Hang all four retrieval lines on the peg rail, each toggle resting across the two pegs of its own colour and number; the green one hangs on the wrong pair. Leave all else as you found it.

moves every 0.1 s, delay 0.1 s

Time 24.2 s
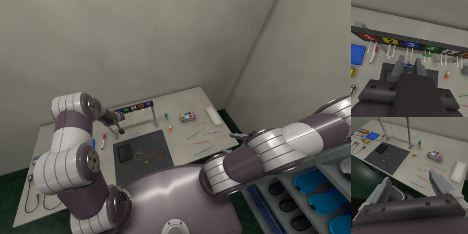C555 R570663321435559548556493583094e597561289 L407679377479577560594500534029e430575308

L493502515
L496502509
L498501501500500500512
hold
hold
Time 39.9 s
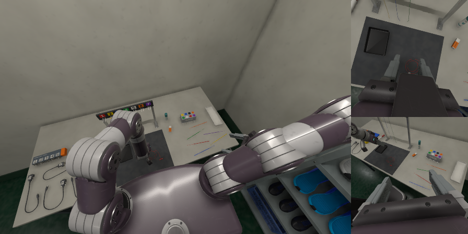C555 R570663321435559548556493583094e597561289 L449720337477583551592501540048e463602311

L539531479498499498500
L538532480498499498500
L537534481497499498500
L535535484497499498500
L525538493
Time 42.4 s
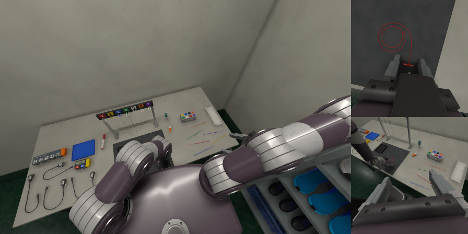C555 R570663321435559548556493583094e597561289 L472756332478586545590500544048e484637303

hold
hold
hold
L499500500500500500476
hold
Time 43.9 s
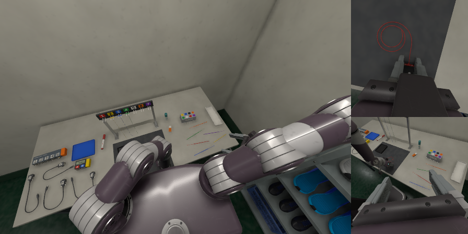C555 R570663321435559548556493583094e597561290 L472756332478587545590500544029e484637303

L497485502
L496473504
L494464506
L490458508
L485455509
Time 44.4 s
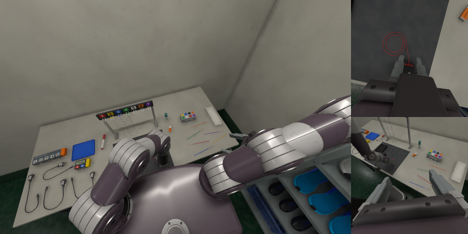C555 R570663321435559548556493583094e597561289 L470741335479587545590499543029e482622307

L479455509
L474458510
L468461512501500502500
L463463512502501502500
L458467512503502502500
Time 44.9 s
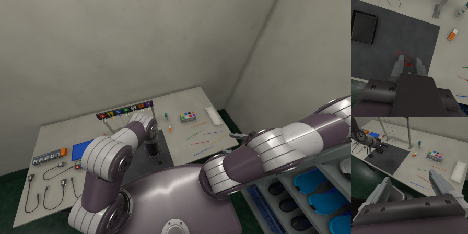C555 R570663321435559548556493583094e597561289 L456718341479586547591499542029e467600311

L453470513504502502500
L451473512503501502500
L450475512503501502500
L450475512503501502500
L450475512503501502500
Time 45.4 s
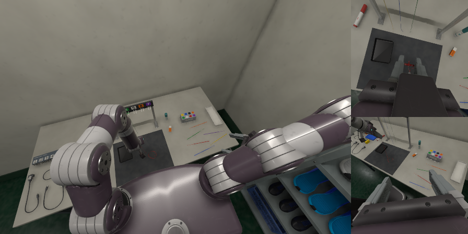C555 R570663321435559548556493583094e597561289 L430704348478582552592500539029e443587310

L451476512502501501500
L451475512503501501500
L451475512503501502500
L451475512503501502500
L451475513503502501500
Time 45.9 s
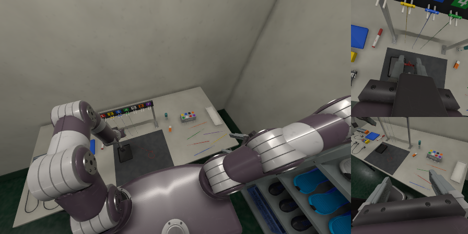C555 R571663321435559548556493583094e598561289 L404691355478579557593500536029e425579303

L453476514503502501500
L459478515502501501500
L467481517
L479486516
L489491513
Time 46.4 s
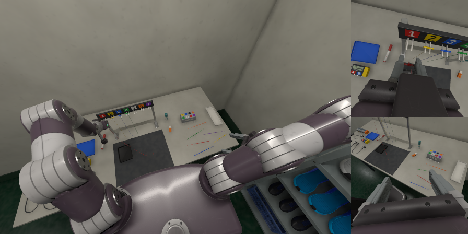C555 R571663321435559548556493583094e598561289 L384680363478578559594500534029e416575300

L496495507
hold
hold
hold
hold
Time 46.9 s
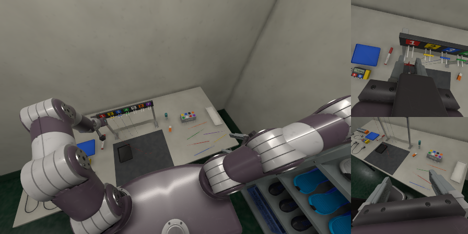C555 R571663321435559548556493583094e598561289 L383679365478577560594500534029e415575301

hold
hold
hold
hold
hold
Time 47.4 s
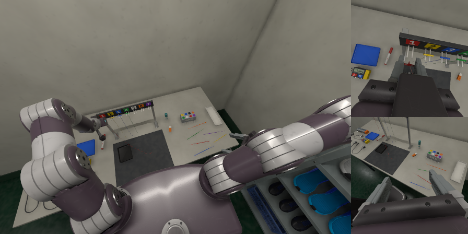C555 R571663321435559548556493583094e598561289 L383679365478577560594500534029e415575301

hold
hold
hold
hold
L499499500
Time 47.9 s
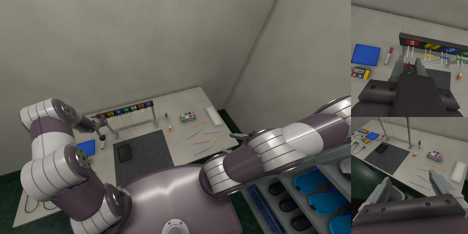C555 R571663321435559548556493583094e598561289 L383679365478577560594500534029e415575301

L497499506
L495500513
L494502516
L494502516
L496501509
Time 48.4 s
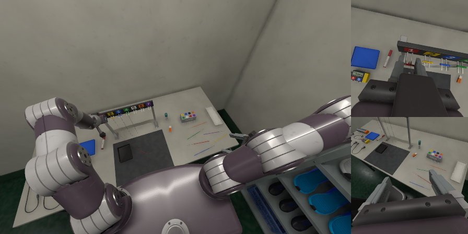C555 R571663321435559548556493583094e598561289 L381680372478577559594500534029e414578304

L498500502501500500512
hold
hold
hold
hold
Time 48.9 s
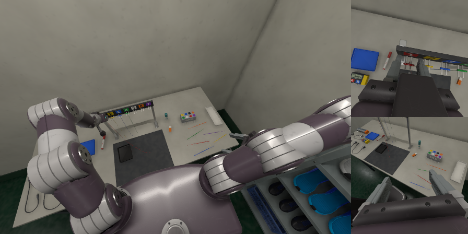C555 R571663321435559548556493583094e598561289 L381680373478577560594500534041e414578305

hold
hold
hold
hold
hold
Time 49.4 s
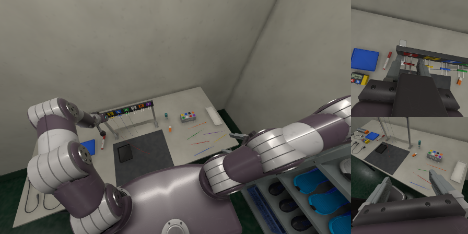C555 R571663321435559548556493583094e598561289 L381680373478577560594500534041e414578305

L502498492
L505497484
L509494475
L514492469
L522492467499500500500
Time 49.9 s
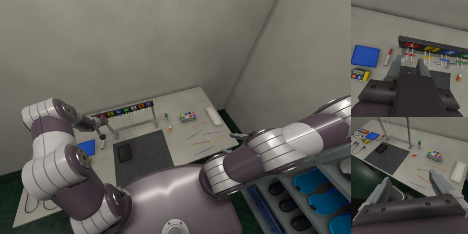C555 R571663321435559548556493583094e598561289 L385678363478577560594500534041e416573299

L529494469497501499540
L538495472495501498540
L545495475494500498540
L546495477494500498517
L541495479494500498500
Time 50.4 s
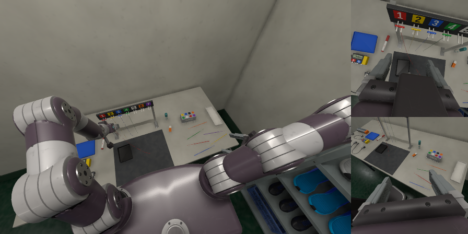C555 R571663321435559548556493583094e598561289 L403675350479581555594501534094e425566294

L530497484495501498500
L519499490497501498500
L509500495
hold
hold
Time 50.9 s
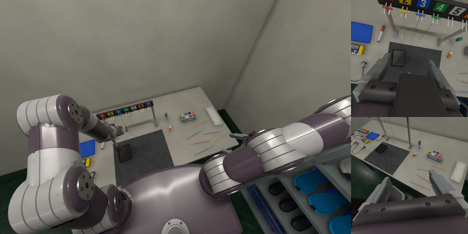C555 R570663321435559548556493583094e597561290 L415674344482585550594501534094e434561292

hold
hold
hold
hold
hold
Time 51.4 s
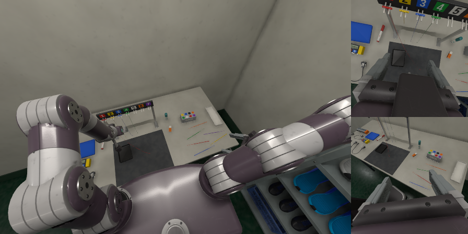C555 R570663321435559548556493583094e597561290 L415674344482585550594500534094e434561292

hold
hold
hold
hold
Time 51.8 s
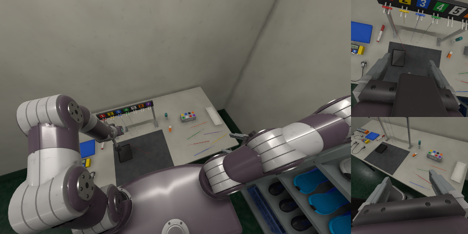C555 R570663321435559548556493583094e597561289 L415674344482585550594500533094e434561291

hold
hold
hold
L499499499
done
